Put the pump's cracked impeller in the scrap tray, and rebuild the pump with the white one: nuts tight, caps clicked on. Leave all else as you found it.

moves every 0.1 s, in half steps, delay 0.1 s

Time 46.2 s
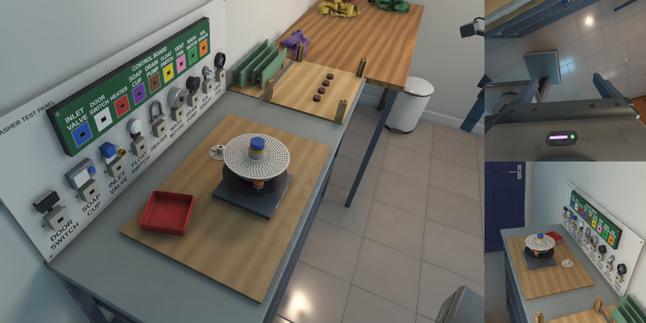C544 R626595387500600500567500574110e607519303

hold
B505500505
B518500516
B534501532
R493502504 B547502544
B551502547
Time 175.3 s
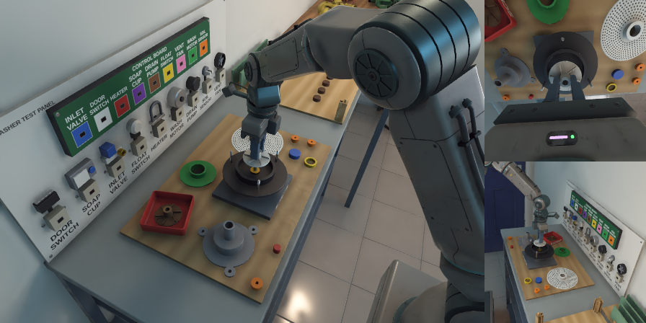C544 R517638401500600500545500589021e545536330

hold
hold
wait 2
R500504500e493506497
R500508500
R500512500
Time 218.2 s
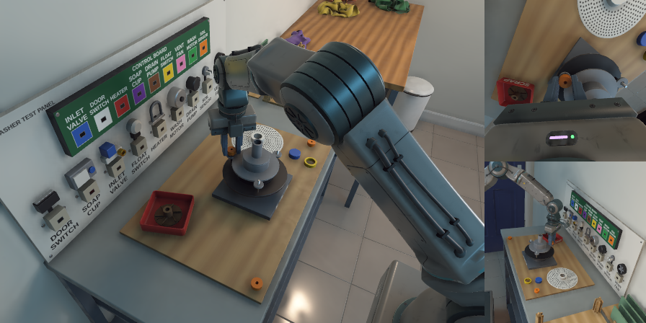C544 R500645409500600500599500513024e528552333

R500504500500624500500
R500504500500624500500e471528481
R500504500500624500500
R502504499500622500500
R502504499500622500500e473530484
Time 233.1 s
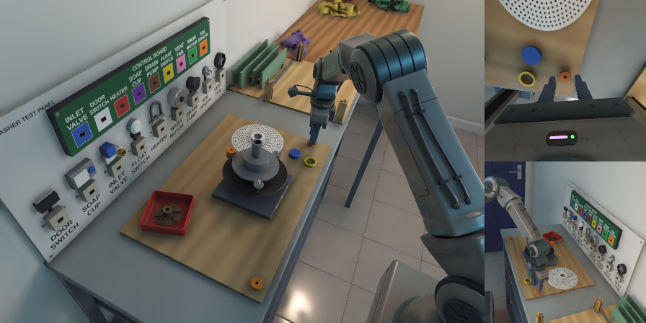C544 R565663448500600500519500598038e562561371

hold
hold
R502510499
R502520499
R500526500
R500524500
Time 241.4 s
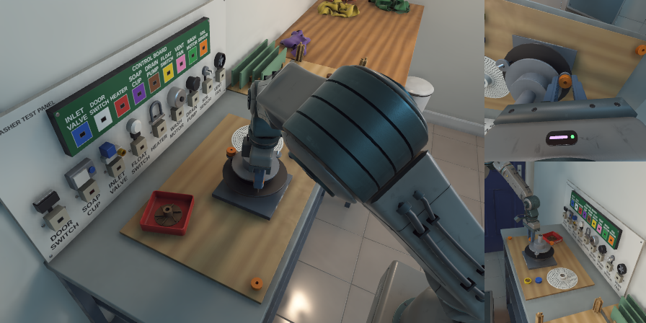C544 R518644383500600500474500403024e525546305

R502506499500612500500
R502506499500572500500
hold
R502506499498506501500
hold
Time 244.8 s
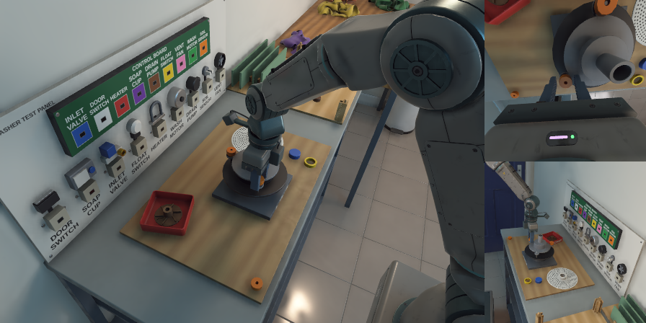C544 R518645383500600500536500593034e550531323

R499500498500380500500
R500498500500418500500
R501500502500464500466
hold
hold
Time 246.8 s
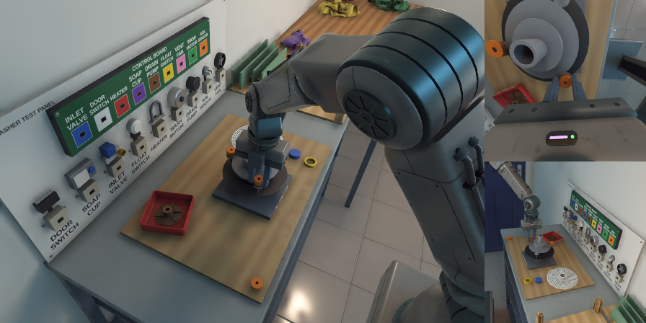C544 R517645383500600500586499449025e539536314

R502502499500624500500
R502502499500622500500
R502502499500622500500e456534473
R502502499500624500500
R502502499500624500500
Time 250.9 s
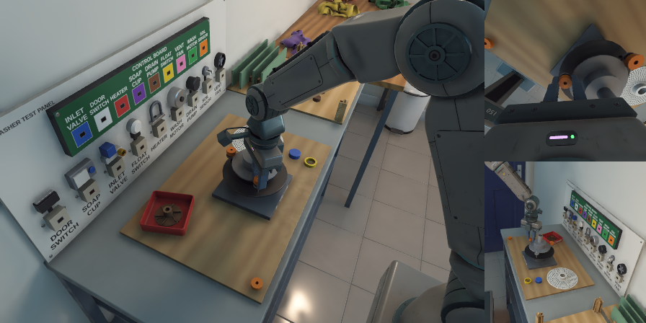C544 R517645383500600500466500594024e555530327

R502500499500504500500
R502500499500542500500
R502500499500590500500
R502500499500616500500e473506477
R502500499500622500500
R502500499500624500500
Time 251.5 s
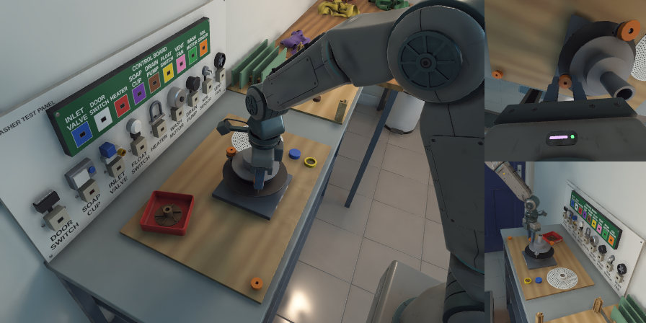C544 R517645383500600500519500598024e552531324

R502500499500624500500
R502500499500624500500
R502500499500624500500e464512474
R502500499500624500500
R502500499500624500500
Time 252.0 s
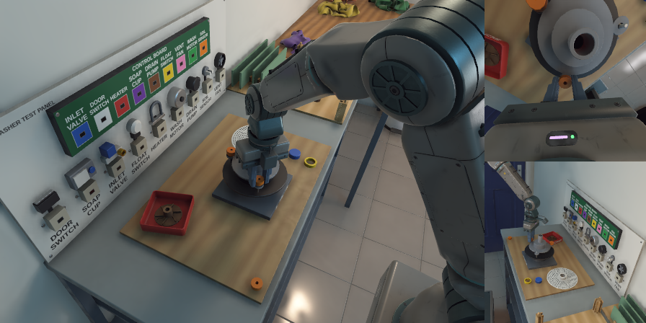C544 R518645383501600500597499526024e544533318

R502500499501624502500
R502500499501624502500e463524472
R502502499500624500500
R502502499500622500500
R502502499500622500500
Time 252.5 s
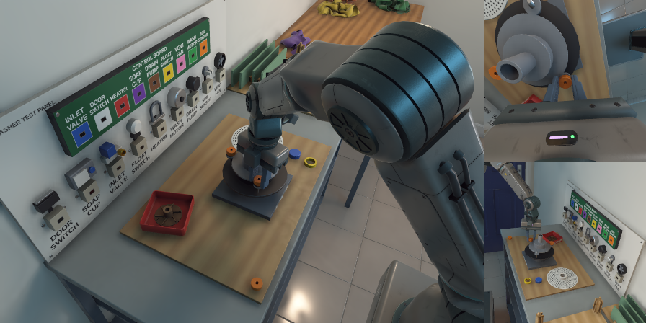C544 R518645383500600500564500424024e534539311

R502502499500624500500e455534472
R502502499500624500500
R502502499500624500500
R502502499500624500500
R502502499500620500500e459546477
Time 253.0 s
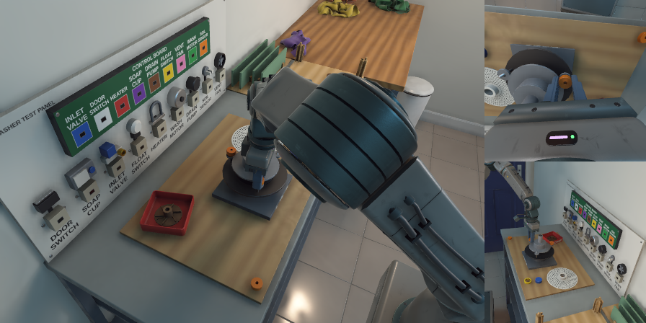C544 R518645383500600500459500409024e524547305

R502502499500582500500
R502502499500536500500
hold
hold
R502502499500498500510
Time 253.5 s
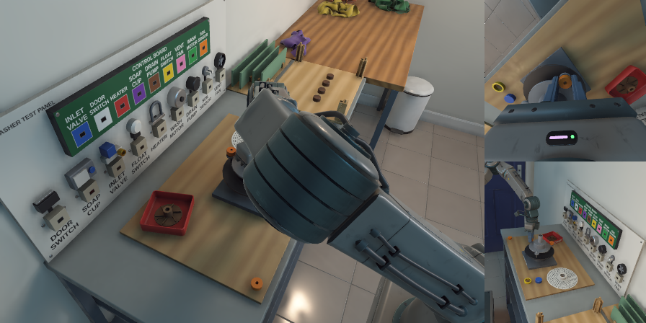C544 R518645383500600500415500448024e518554301

hold
hold
hold
R500500500500498500500
R500500500500460500500
R500500500500412500500
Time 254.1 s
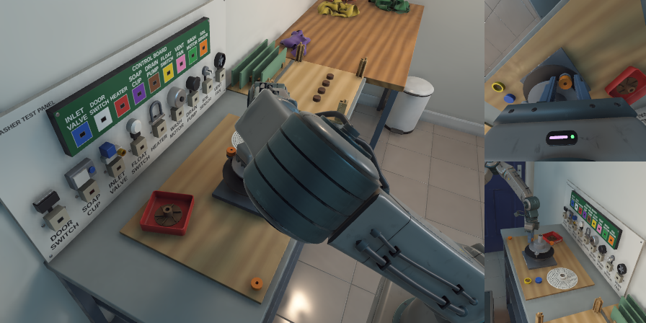C544 R518645383500600500415500447034e518554301

R501498502500384500500
R501498502500378500500e539462523
R500500500500376500500
R500500500500376500500
R500498500500376500500
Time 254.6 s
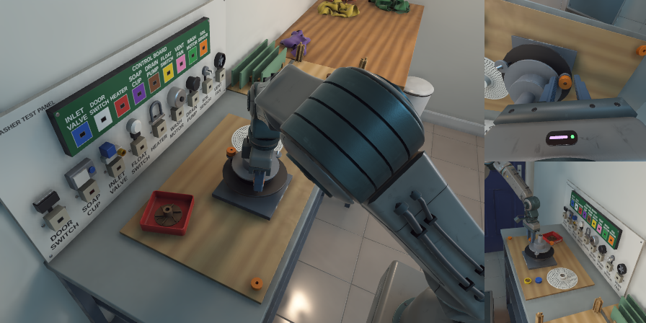C544 R518646383500600500496500400034e527544307

R500498500500378500500
R500500500500378500500e535474525
R500500500500376500500
R500500500500376500500
R500498500500378500500
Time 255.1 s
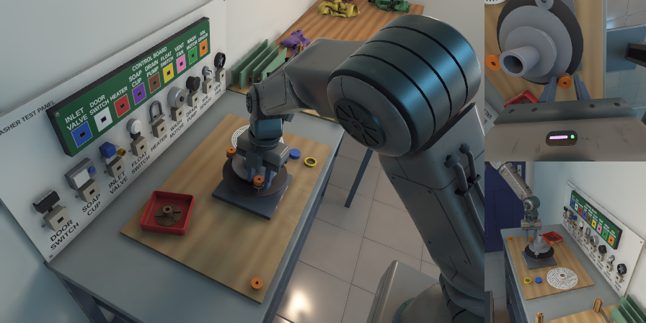C544 R518645383500600500588500453034e538536314

R500500500500378500500
R500500500500376500500
R500500500500376500500e528490520
R500500500500378500500
R500500500500378500500
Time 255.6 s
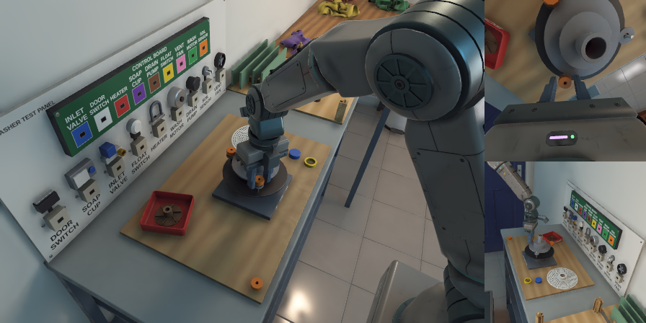C544 R518645383500600500580500560034e547532321

R501498502502376499500
R501498502502376499500
R500500500500380500500
R500500500500418500500
R500500500500466500466
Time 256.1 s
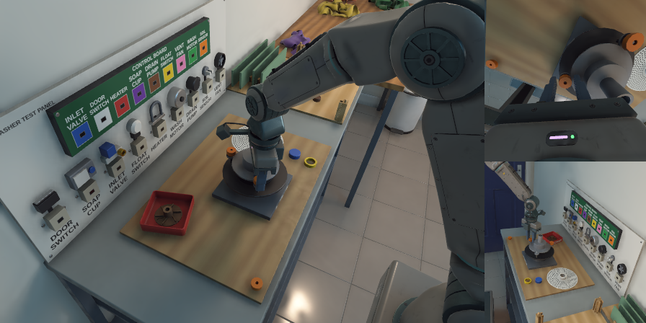C544 R518645383500600500482500598034e554530326

hold
R500500500500500500500
hold
R500500500500504500500
R500500500500540500500
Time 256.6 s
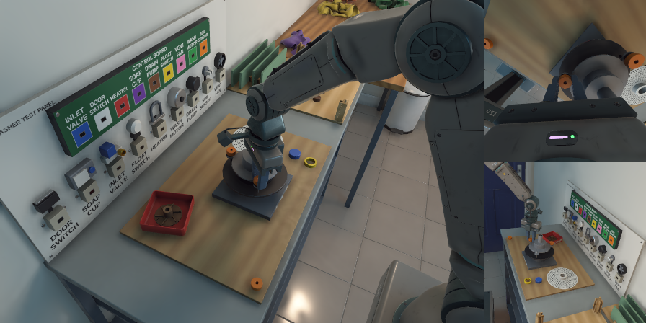C544 R518645383500600500467500594025e555530327

R500500500500588500500e478504481
R500500500500616500500
R500500500498622501500
R500500500498624501500
R500502500498624501500
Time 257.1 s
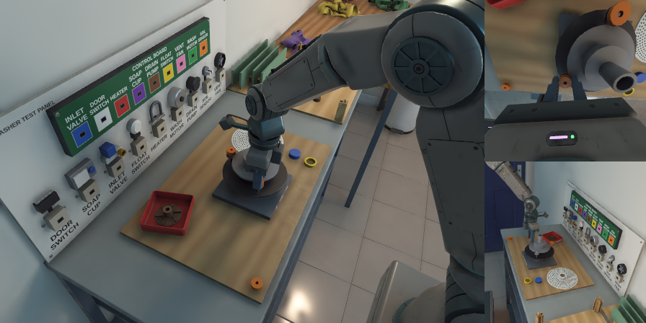C544 R518645383500600500540500592025e550531323

R500502500498624501500e466512474
R500502500498624501500
R500502500500624500500
R500502500500624500500
R500502500500622500500
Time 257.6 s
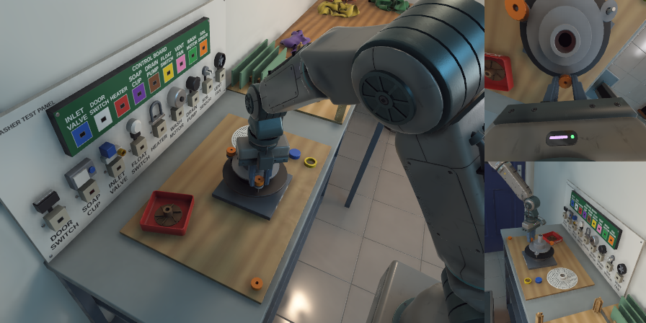C544 R518645383501600500600499503025e542534317

R500502500500622500500e461522473
R502502499501624502500
R502502499501624502500
R502502499500624500500e458532472
R502502499500624500500
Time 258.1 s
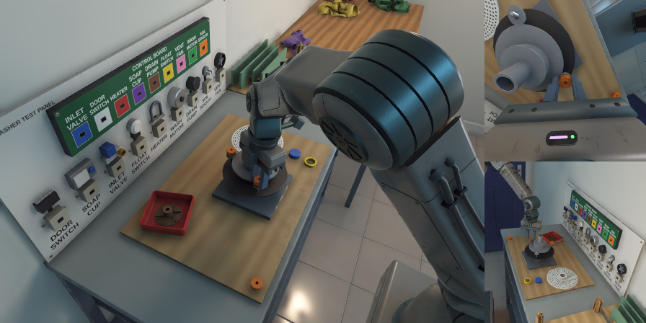C544 R517645383500600500546500411025e532540310

R502502499500624500500
R502502499500622500500e456542473
R502502499500622500500
R502502499500620500500
R502502499500584500500
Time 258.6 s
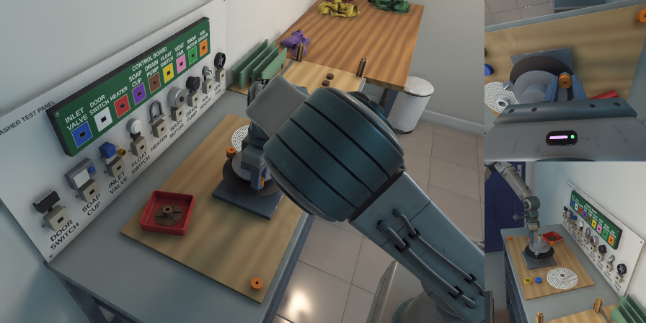C544 R517645383500600500440500420025e521550303

R502502499500538500500
hold
hold
R502502499500502500510
hold
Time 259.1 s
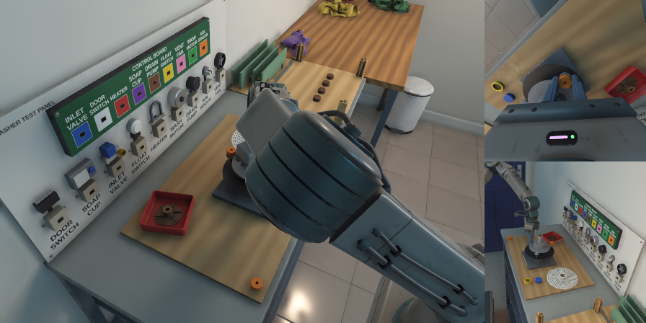C544 R517645384500600500415500447025e518553301

hold
hold
R500500500500496500500
R500490500499460498500
R500478500499414498500e530464509
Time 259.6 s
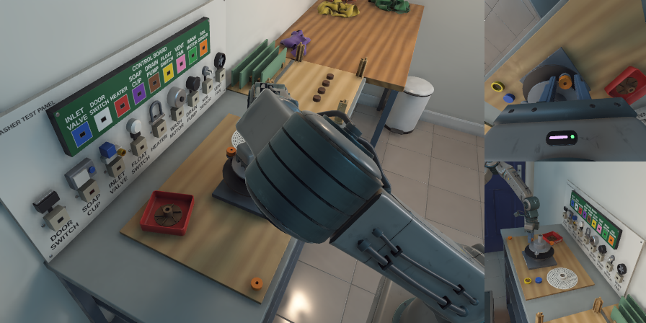C544 R518645383500600500417500445035e518553301

R500464500500386500500e545448511
R502456499500380500500e554444510
R501464487500380500500e558444505
R499480472500380500500e559448500
R498502449500380500500e558452491
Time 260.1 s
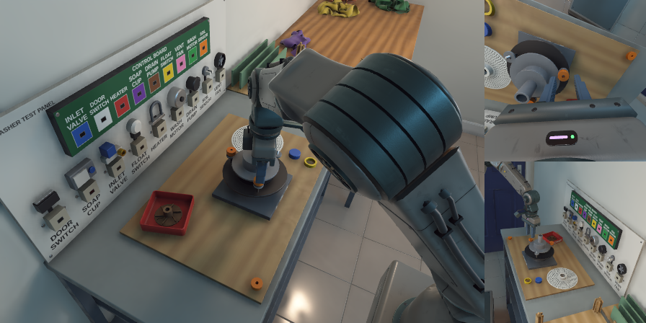C544 R518637382500600500504500400035e530541303

R497522430500380500503
R498536416500380500500
R497540411500380500500
R497540411500380500500
R498540413500380500500
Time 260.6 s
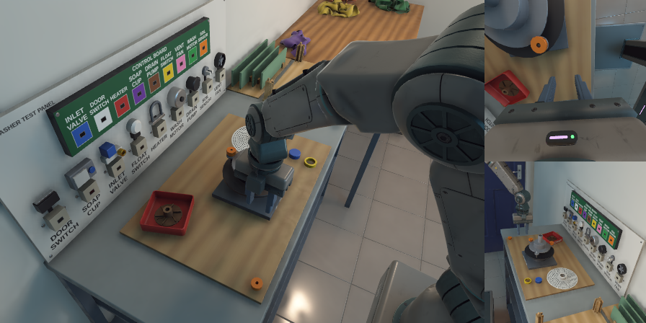C544 R517644362500600500591500459038e545530301

R498540413500380500500
R498540413500380500500
R498542413499380498500
R498542416500380500500
R499544432500380500500e491504504
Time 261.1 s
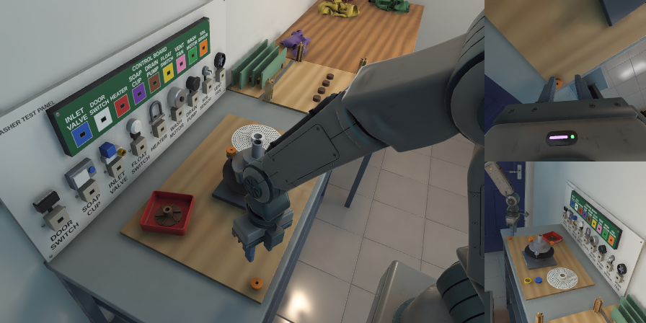C544 R516655339500600500578500563038e553526301

R498542453500384500500
R498532475500420500500
R499516491500466500500
R502506499
hold
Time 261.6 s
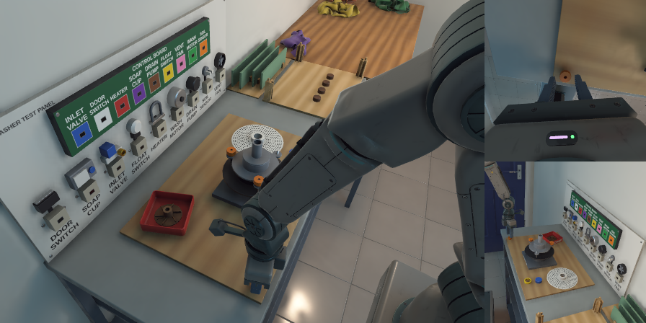C544 R516663330500600500519500598038e550527303

hold
hold
R500510500
R500522500
R500528500
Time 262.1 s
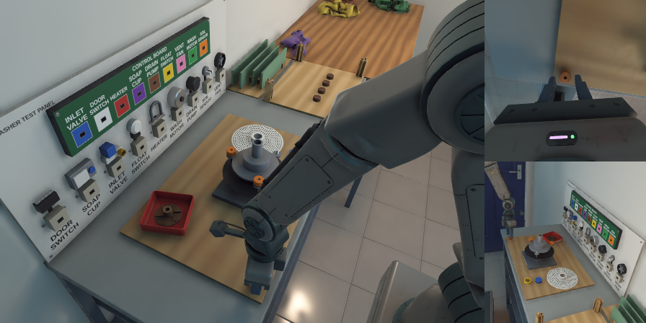C544 R516665330500600500520500598038e549528304

R500526500
hold
R500504500
hold
R500500500500500500462
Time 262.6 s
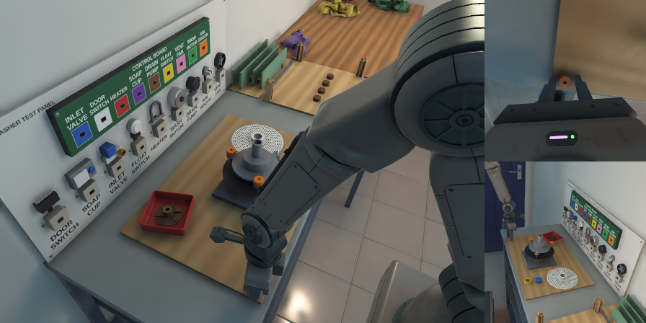C544 R516669330500600500520500598038e545530306

hold
hold
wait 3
R500492500
R502482503500498500500
R504464521500484500500
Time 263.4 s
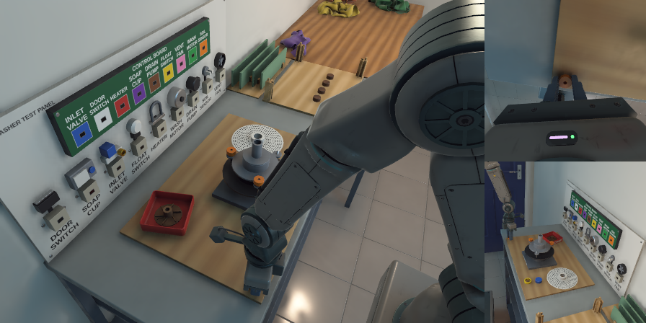C544 R516668330500600500520500598025e545530306

R508450545500468500500
R514446570500462500500
R518448586500460500500
R518452593502460499500
R517452596502460499500
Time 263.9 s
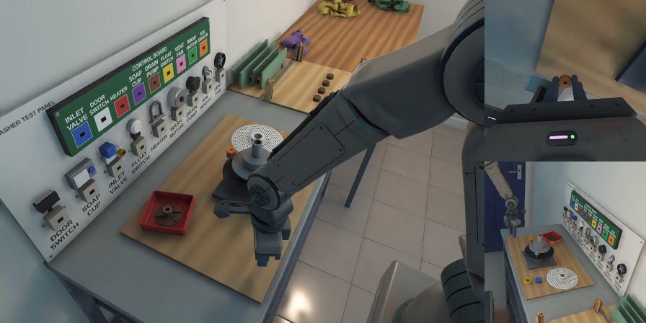C544 R519657343500600500494500600025e556525310

R518452593502460499500
R518450593500460500500
R519452595500460500500
R519454595500460500500
R519454595502460499500
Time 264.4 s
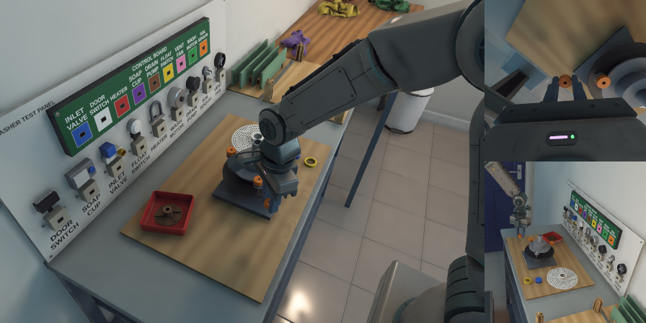C544 R523644368500600500459500591025e563524318

R517456596502460499500
R517460596500460500500e495514537
R519470600500460500500
R521488601501460502500
R518508598503460501500
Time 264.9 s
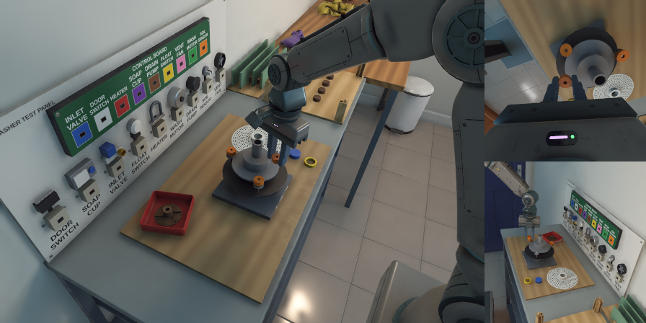C544 R528633394500600499429501570025e563527328

R515530578502458499500
R511544553500458500500
R505536526501460502500
R501520509501464502500
R499506498502476499500
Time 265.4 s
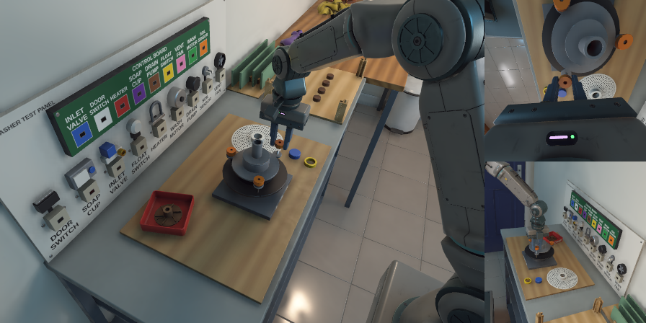C544 R532640411500600499408500539025e562535343

R499502498
hold
hold
R500502500
R500506500
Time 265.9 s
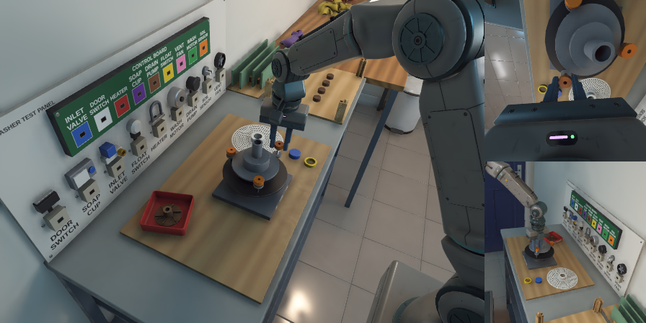C544 R532641411500600500404500529025e562535343

R500510500
R500512500
R500512500
R500514500
R500516500
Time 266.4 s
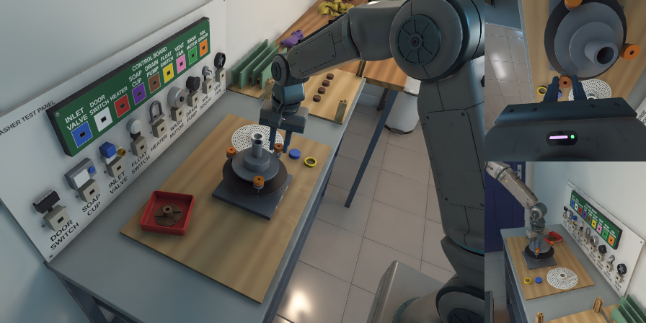C544 R532643411500600500404500529025e562535344

R500512500
R500508500
R501508502
R500500500
hold
hold
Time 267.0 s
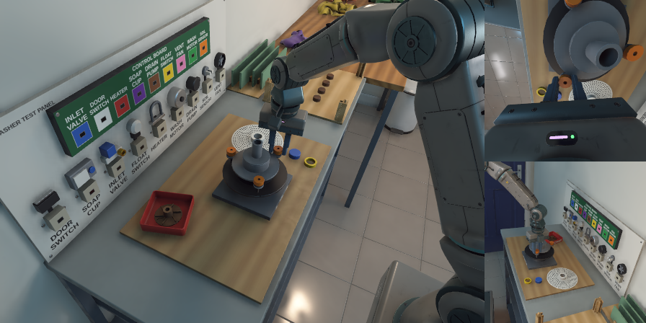C544 R532645411500600500404500529025e561536345

hold
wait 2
R501502502500548500500
R501504502498596501500
R501504502500618500500
R501504502500620500500
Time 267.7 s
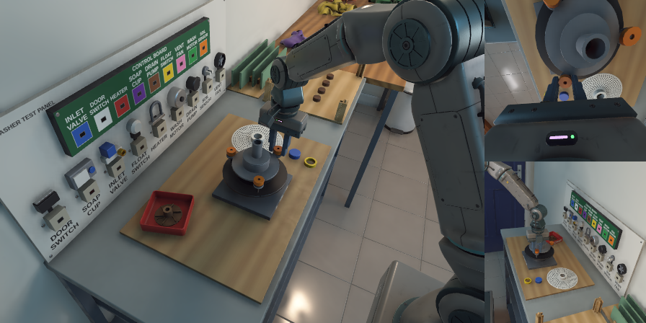C544 R532645411500600500419500558025e559536344

R501504502500622500500e465508482
R501504502500620500500
R501504502500620500500
R501504502500620500500
R501504502500620500500e461514485
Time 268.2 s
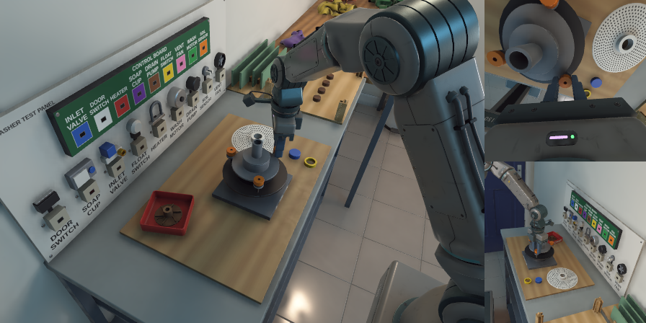C544 R532645411500600500514500599025e551538340

R501504502500620500500
R501504502500622500500
R501504502500622500500
R501504502500620500500e459522484
R501506502501620502500
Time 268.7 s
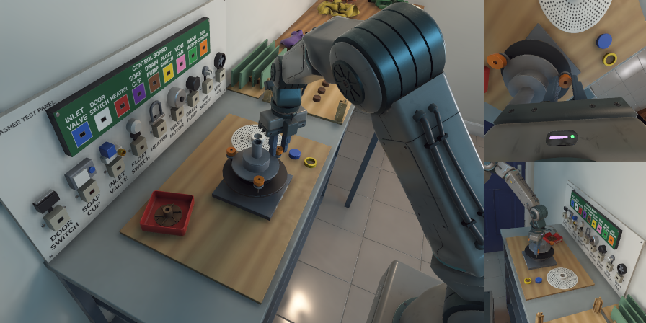C544 R532645411500600500594500534025e542542336

R501506502501620502500
R501506502500620500500
R501506502500622500500e458532487
R501506502500622500500
R503506501500620500500
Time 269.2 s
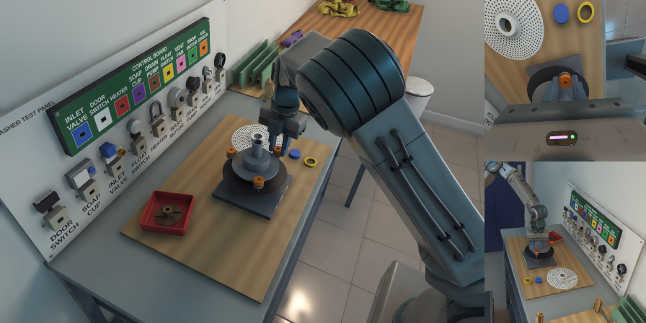C544 R532645411500600500574500432025e532548332

R503506501500620500500e461538487
R503506501500620500500
R503506501500620500500
R503506501500620500500e466540491
R503506501500622500500
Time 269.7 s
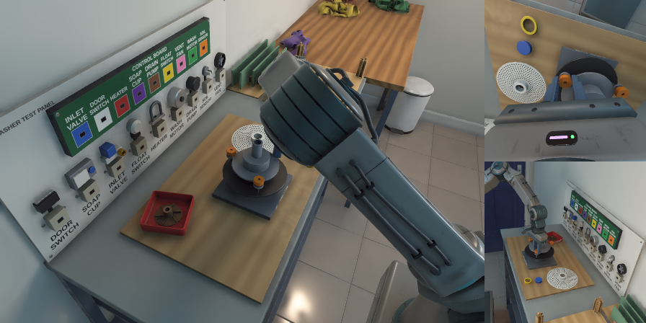C544 R531645411500600500475500403025e523557329

R503506501500622500500
R503506501500612500500e472540494
R503506501500572500500
hold
R502506499500506500500
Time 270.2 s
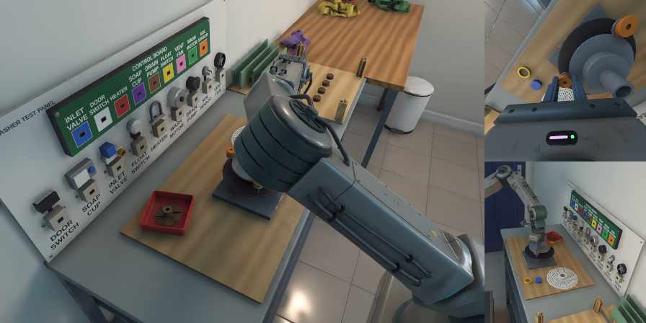C544 R532644411500600500407500464025e516566327

hold
hold
R500500500
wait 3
R500500500500500500510
hold
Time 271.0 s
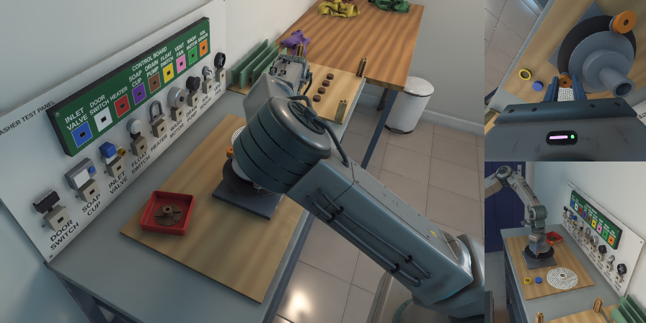C544 R532644411500600500406500467025e516566327

hold
hold
R500500500500496500500
R500502500500460500500
R502504499500412500500
R503504501500384500500e525466510
